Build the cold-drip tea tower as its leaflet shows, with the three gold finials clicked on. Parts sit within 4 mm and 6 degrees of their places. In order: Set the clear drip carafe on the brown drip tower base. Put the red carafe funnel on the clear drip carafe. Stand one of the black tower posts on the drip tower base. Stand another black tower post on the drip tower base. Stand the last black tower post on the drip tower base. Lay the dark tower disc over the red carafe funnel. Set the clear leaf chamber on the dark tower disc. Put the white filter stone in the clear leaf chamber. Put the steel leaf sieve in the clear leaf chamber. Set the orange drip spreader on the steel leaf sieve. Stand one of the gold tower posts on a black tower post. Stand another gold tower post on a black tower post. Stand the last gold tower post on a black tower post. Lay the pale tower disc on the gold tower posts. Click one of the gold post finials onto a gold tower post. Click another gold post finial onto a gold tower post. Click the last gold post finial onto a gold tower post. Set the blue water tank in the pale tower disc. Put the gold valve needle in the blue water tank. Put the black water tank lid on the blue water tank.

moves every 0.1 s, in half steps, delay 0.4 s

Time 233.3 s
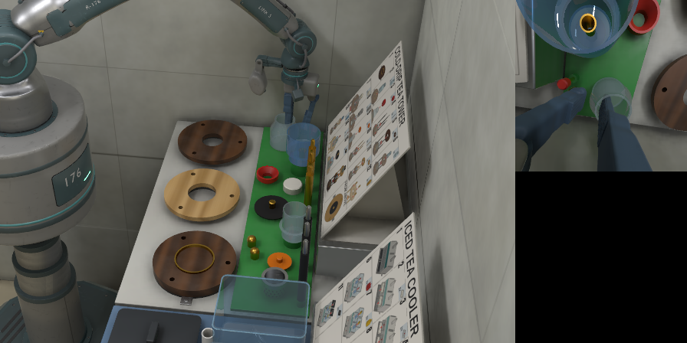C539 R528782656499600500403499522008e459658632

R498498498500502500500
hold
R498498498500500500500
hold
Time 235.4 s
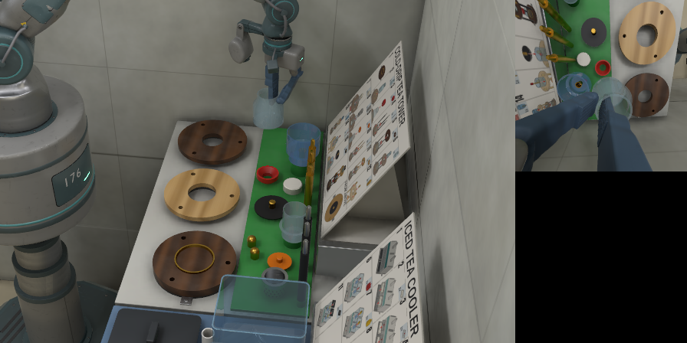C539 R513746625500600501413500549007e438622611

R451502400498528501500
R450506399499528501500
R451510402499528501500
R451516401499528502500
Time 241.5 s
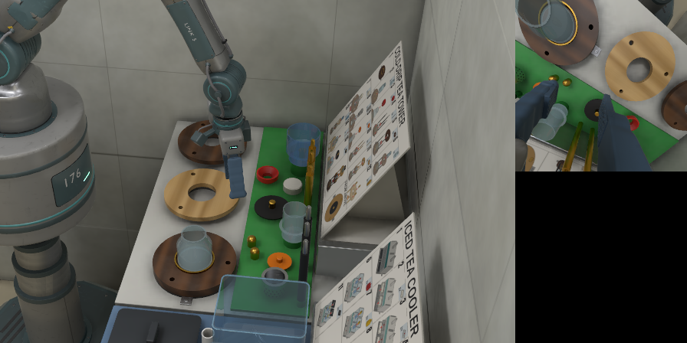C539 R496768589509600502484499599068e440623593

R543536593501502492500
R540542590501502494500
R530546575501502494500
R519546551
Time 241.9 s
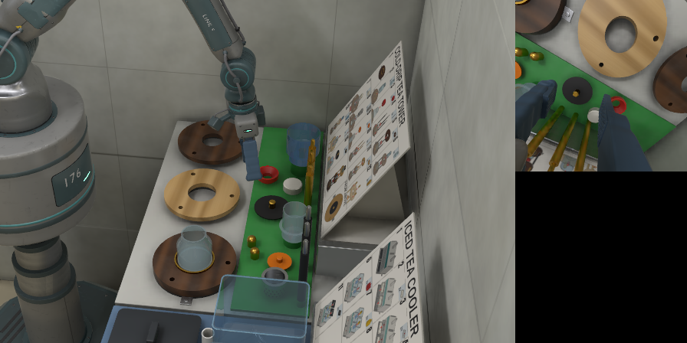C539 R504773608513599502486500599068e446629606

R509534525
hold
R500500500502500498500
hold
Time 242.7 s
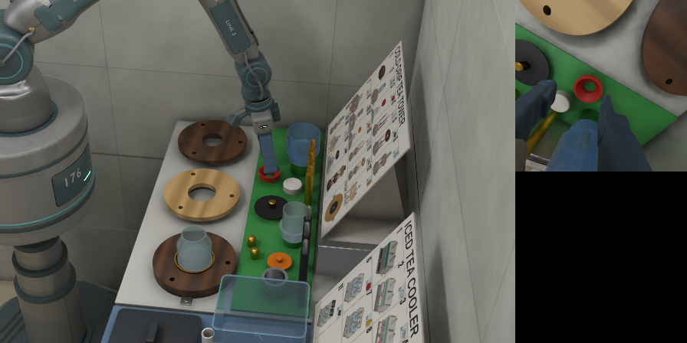C539 R513786627517599502488500599068e453641617

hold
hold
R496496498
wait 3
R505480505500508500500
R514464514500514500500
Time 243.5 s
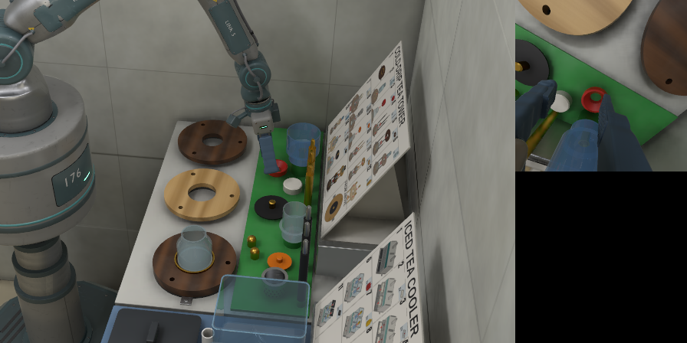C539 R513786627517598502488500599068e453641617

R526476525500518500500
R532500530500520500500
R525520523500518500500
R512522512500512500500
R502514502
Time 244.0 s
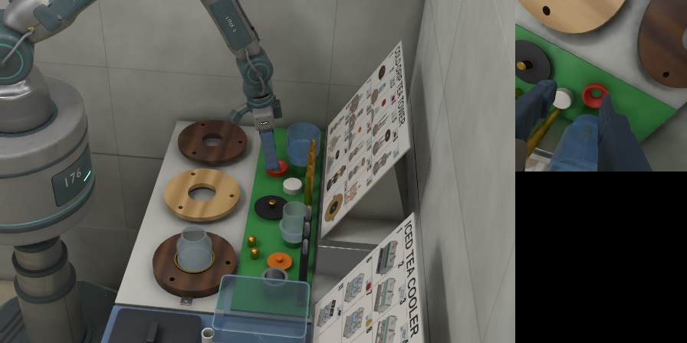C539 R515782629517598501495500600068e452640619

R498502500500500498500
hold
hold
hold
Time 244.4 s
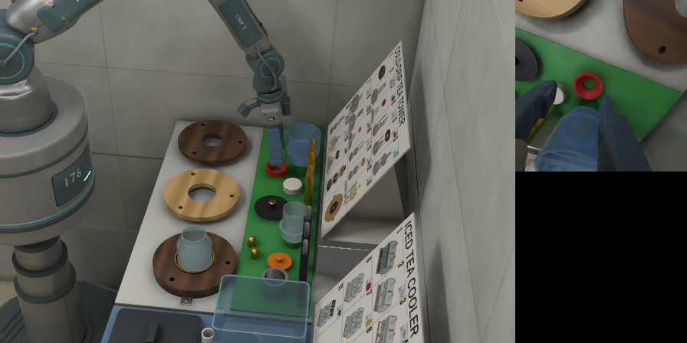C539 R520786634516599499506500600068e455645621

R498514500
R496532500
R496538500
R498530500
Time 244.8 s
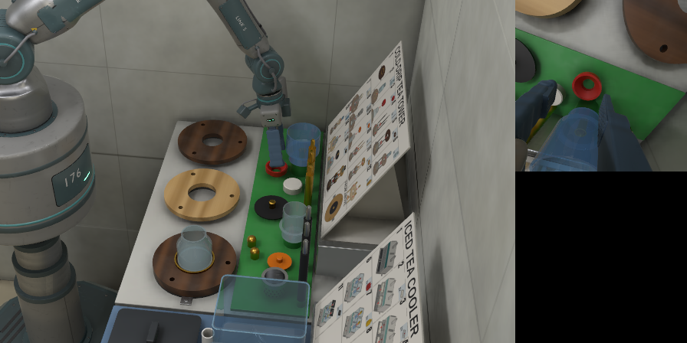C539 R520786634517599499505500600068e455645622

R498522496
R496518494
R498510494
hold
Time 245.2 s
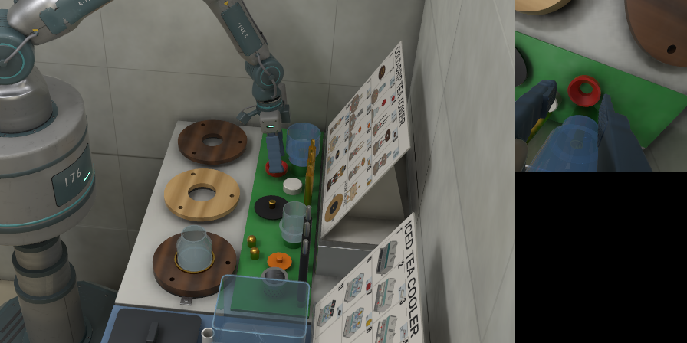C539 R520792634517599499505500600068e458650622

hold
R496496500500502500483
hold
hold
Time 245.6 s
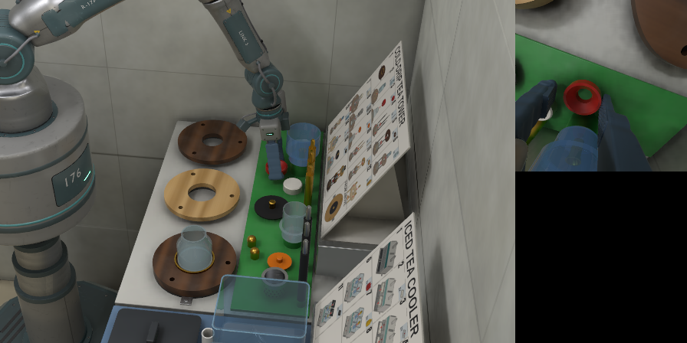C539 R520796633517599499505500600068e459652622

hold
hold
hold
hold
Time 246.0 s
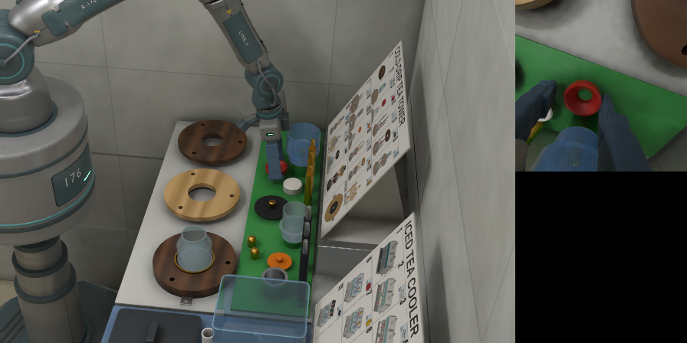C539 R520796633517599499506500600068e459652622

hold
hold
R498496498500500498494
hold
hold
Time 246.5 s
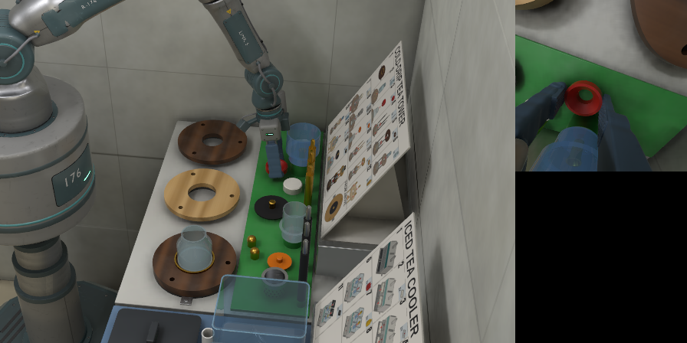C539 R520796633517599499506500600055e459652622

hold
R494478492500498500500
R489456483
R474444457500494500500
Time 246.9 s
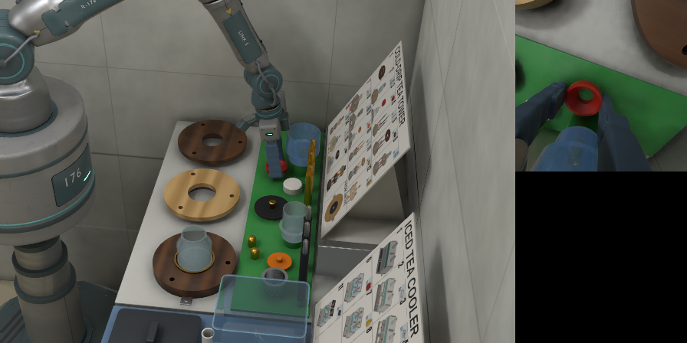C539 R520796633518598499506500600055e459652622

R459446432500492502500
R449450416500488502500
R447454411500486500500
R445458410500486500500
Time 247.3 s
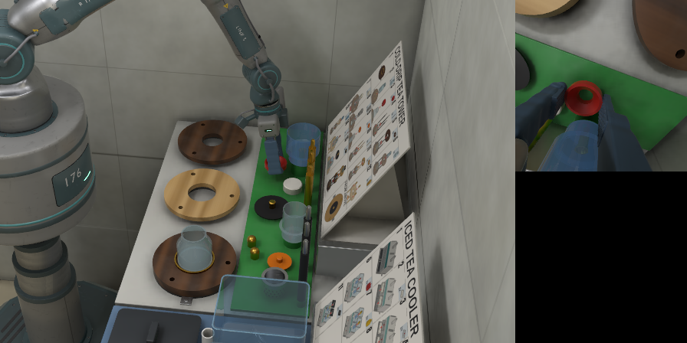C539 R517789629518598499504500600055e456645619

R443460410500486502500
R443462408498484502500
R444464407498482500500
R443466407500482500500
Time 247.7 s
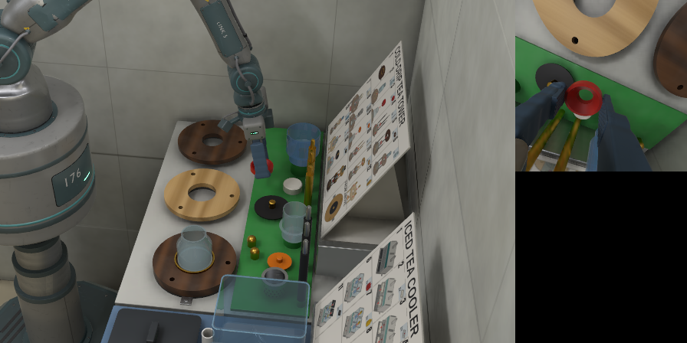C539 R506780610518598501494500600055e449633606

R442468406500482502500
R442470406500482502500
R443474404498482500500
R442478403498484500500
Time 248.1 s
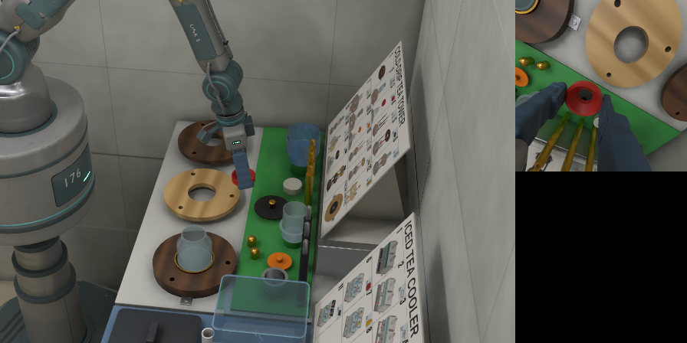C539 R495772591518598503482500598055e441624593

R440480404499484502500
R440488405499486502500
R443498408499488502500
R456514430497490501500
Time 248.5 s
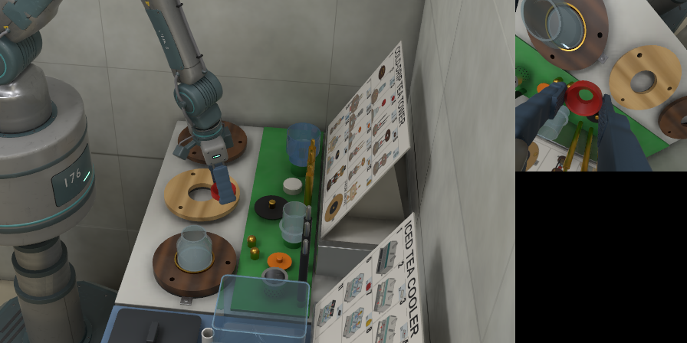C539 R483767571518598506470500595055e432618580

R471524454
R485520479
hold
hold
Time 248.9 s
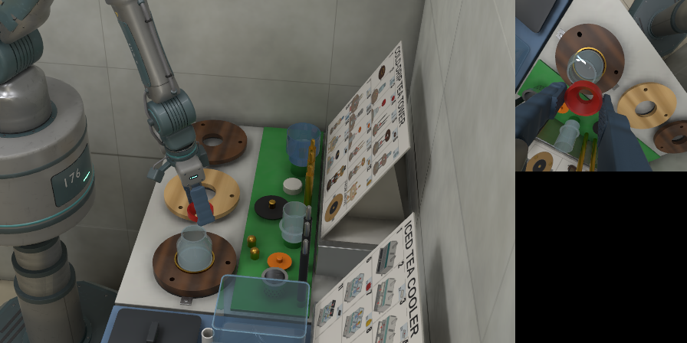C539 R472766552517598507462499592055e425618568

R498498504500498500500
hold
hold
hold
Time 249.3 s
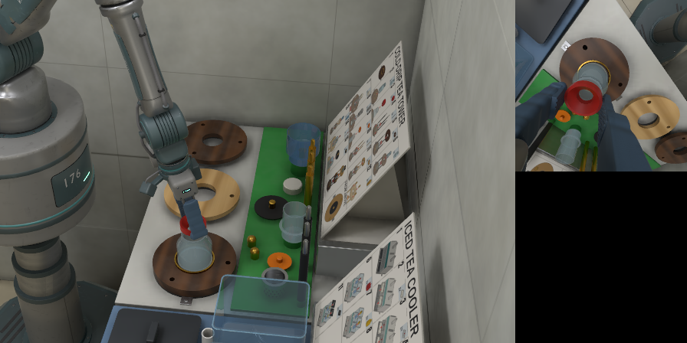C539 R470769549516598507461500592055e426619566

hold
hold
R498498504
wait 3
R500504500
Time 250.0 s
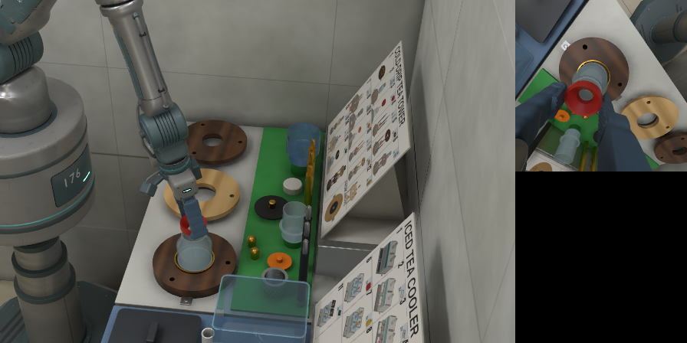C539 R470769549516598507460500592055e426619566

R498508499498500499500
R498510499
R497510501498500499500
R499510502
R498510504
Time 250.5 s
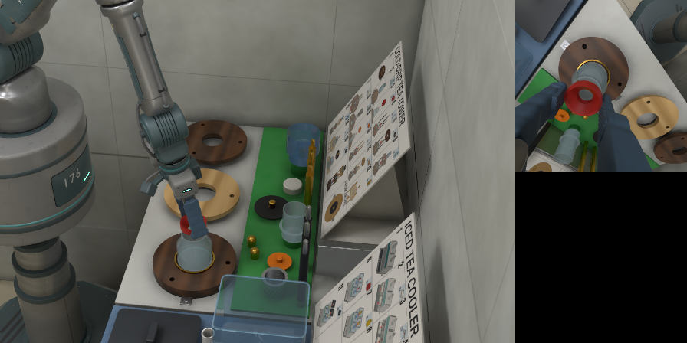C539 R471770549516599507460500592055e427620565

R497510503
R497508503
R497504501
hold
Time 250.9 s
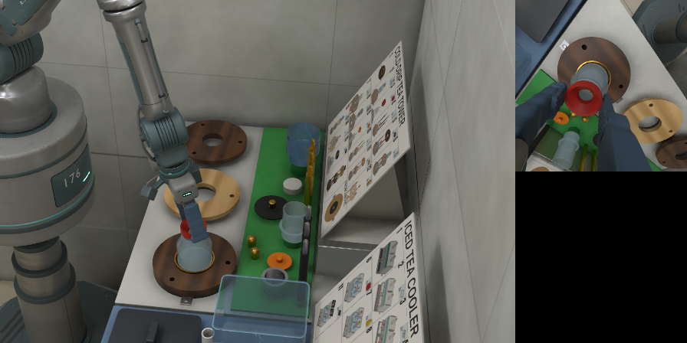C539 R471773549516599506460501592055e429622565

hold
R499498502500500500510
hold
hold
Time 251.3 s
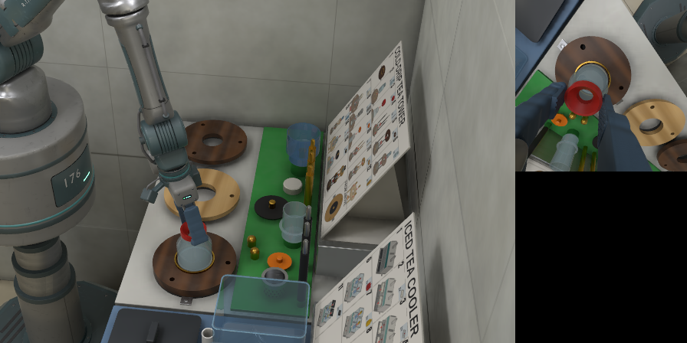C539 R470774549516599506460501592055e430623564

hold
hold
R497496503
R498486505
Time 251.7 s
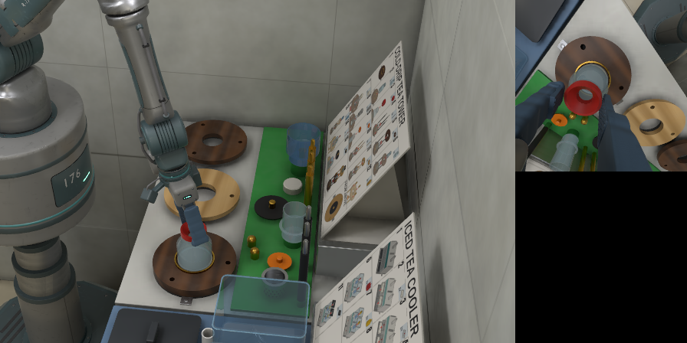C539 R470774549516599506460501592065e430623564

R502460505
R510432502500496500496
R530420496499492502500
R553420494498488505484
R571426491497486507500
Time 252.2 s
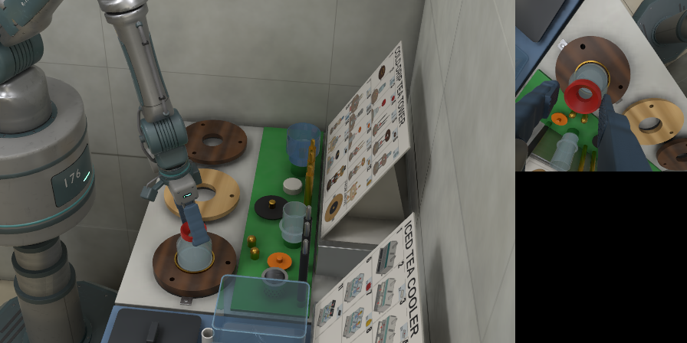C539 R471771550516599506460501592065e427620566

R579434491496484507488
R585442489496482507500
R588446489496480507496
R592452489496480507500
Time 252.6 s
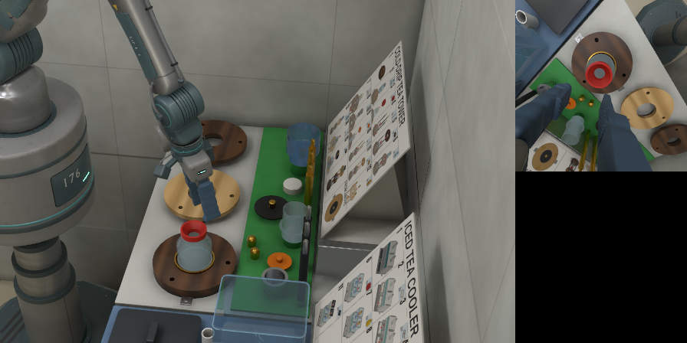C539 R483753548512599505452501588044e423614572

R594458489497480505500
R596466488496482505500
R597474488496482505500
R597492488495484503500
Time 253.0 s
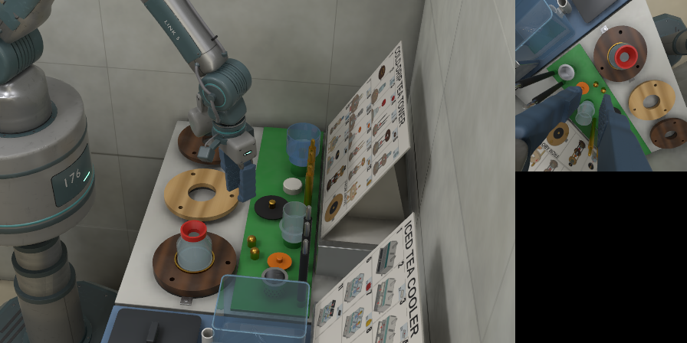C539 R500743546506600504441501581032e429618574

R591510489494486503500
R564526492496490501500
R534534495497494500500
R510524499
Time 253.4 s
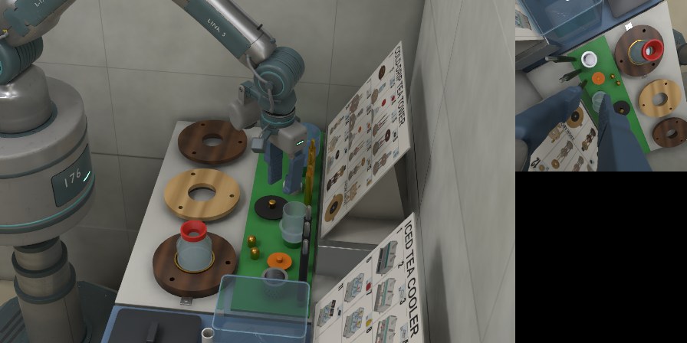C539 R521738543501600502431500572032e441629573

hold
hold
hold
hold
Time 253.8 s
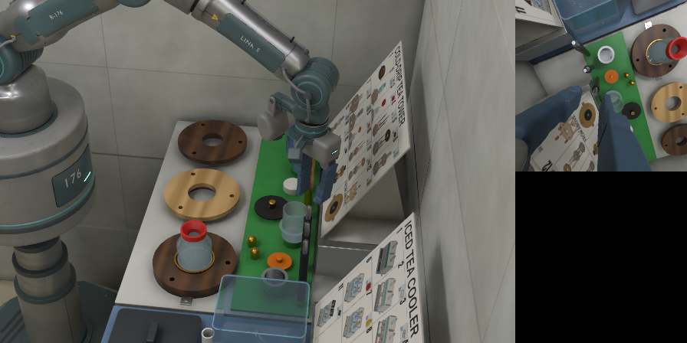C539 R530744542499600500427500569032e449640572

R499526501
R499556501501500499500
R499572501
R497566500
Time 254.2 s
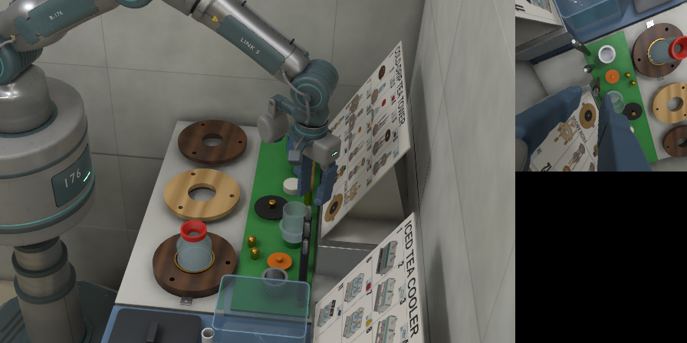C539 R530744542500600500427500569032e449639572

R497554500
R497542500
R500532500
R503524497
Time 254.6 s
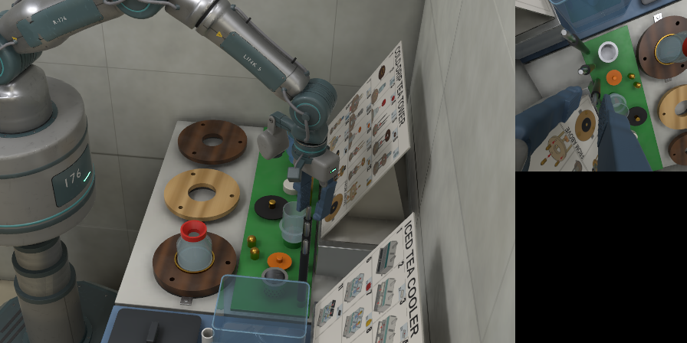C539 R530759542500600500427500569032e452646571

R501514499
hold
R497496500
R497496500500500500477
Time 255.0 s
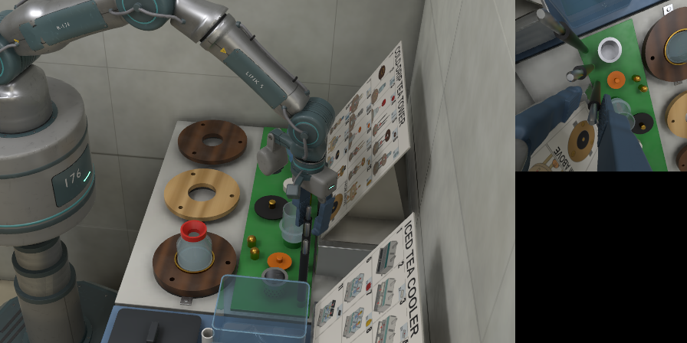C539 R531766542500600500427500569032e455650570

hold
hold
hold
hold
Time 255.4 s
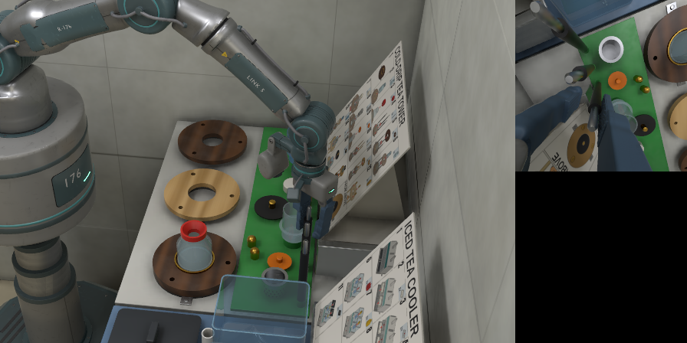C539 R531766542500600500427500569032e455651569

hold
hold
hold
R499474501
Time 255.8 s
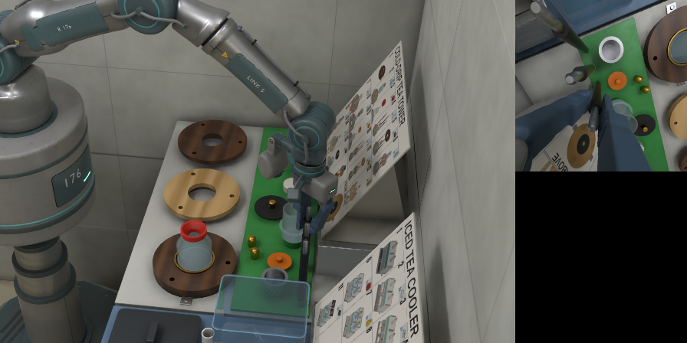C539 R531767542500600500427500569017e455651569

R496452501
R479430506
R456426511
R430430519
R413446524501502501500
R403460528
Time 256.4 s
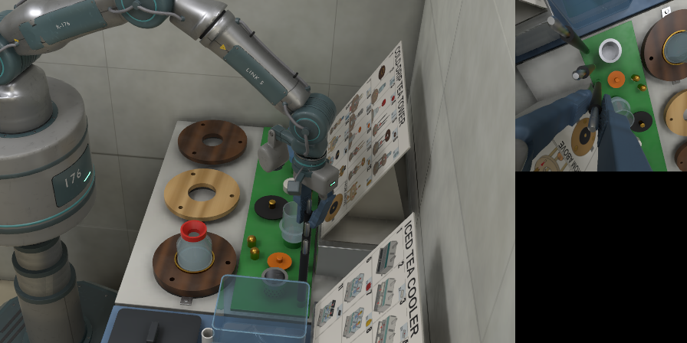C539 R529759542500600500427500569017e452645571

R400470528500502503500
R397480529499502501500
R396486530501504501500
R396494531
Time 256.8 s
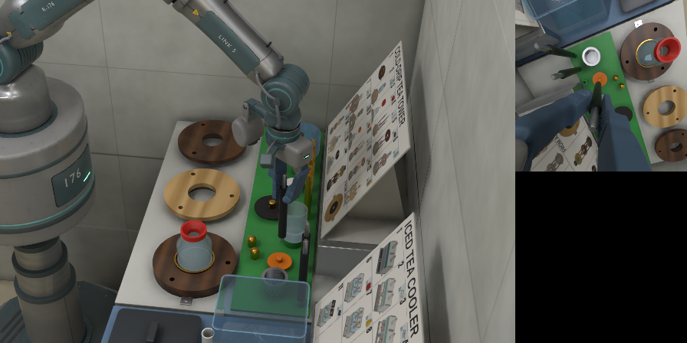C539 R510746548501600500428500569017e439627574

R396500529501502501500
R397510529
R400520530499502501500
R409538528500502503500
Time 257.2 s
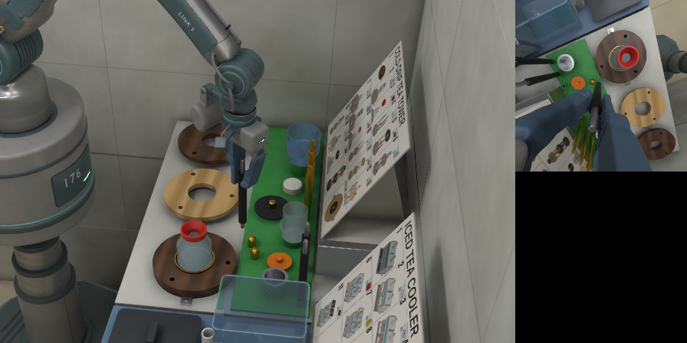C539 R491744553501600500429500571017e426615578

R422552524501502501500
R449556515501502501500
R473548507
R489526503
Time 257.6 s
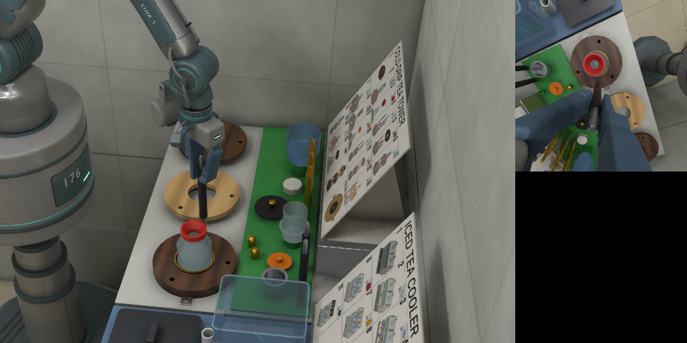C539 R471750559501600500430501572017e418609581

R496506501
hold
hold
hold
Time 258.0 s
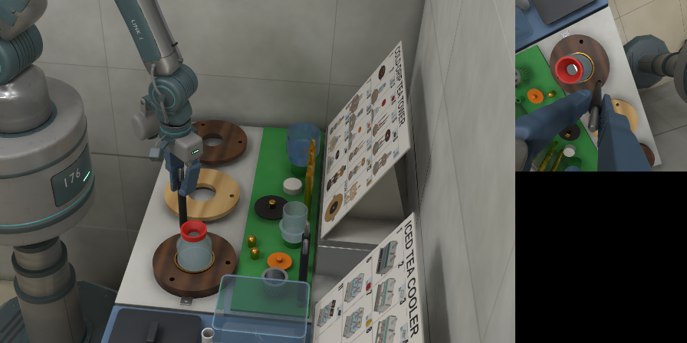C539 R464760561500600501431500572017e422612579

R499502501
R499506501
R499510501
R499508501
R499508501
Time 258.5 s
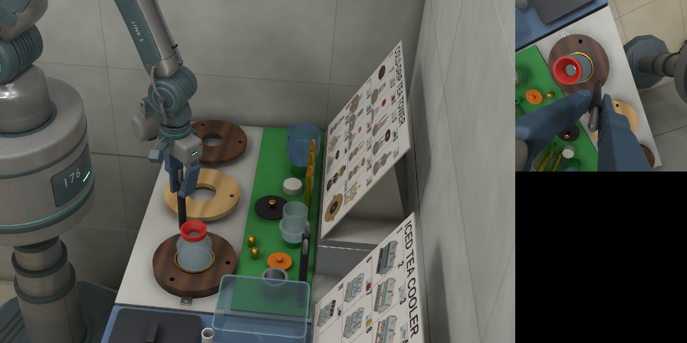C539 R464760561500600501431500572017e422612579

R497510500
R497514500
R497518500
R499516501
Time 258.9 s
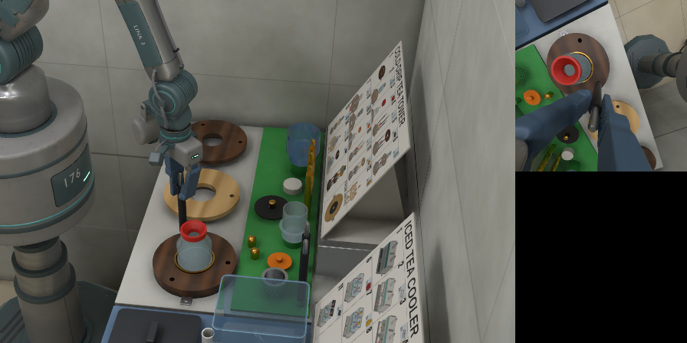C539 R464762561500600501431500572017e424613578

R499512501
hold
hold
hold
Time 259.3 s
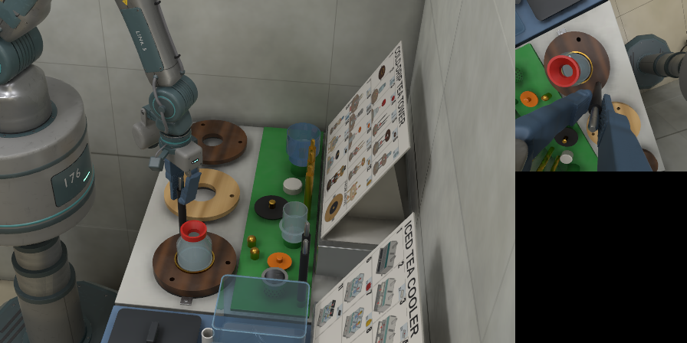C539 R463766561500600501431500572017e427616577

hold
R497498500500500500510
hold
R499498501
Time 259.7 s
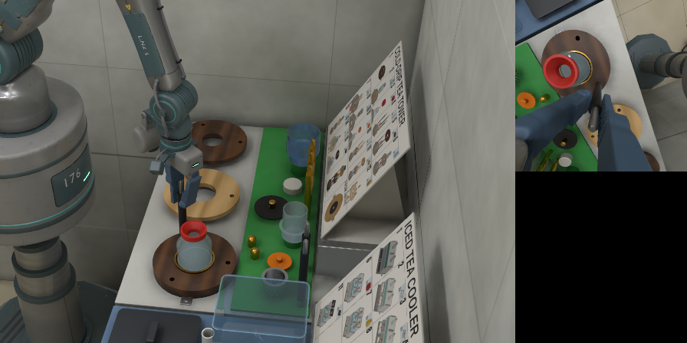C539 R464767561500600501431500572017e427616576

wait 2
R496494501
R494484503
R496456504
R499424501
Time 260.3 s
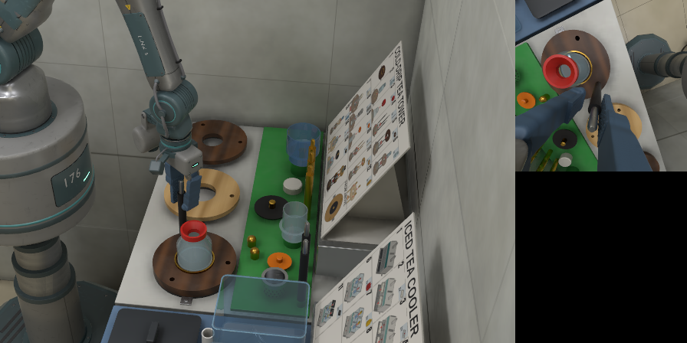C539 R464767561500600501431500572027e428616576

R506402497
R517396491
R543412478500500500500
R570430465500498500503
